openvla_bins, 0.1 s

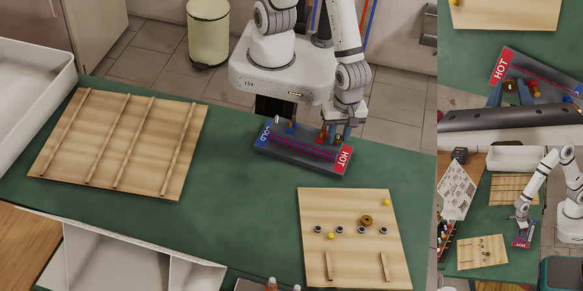R 330 -22 1460, 0 68 73, -100 6 -6, 28. Base. Camera 1156, 0 -68 -74

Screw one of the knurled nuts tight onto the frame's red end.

128 128 128 128 158 160 30 128 128 128
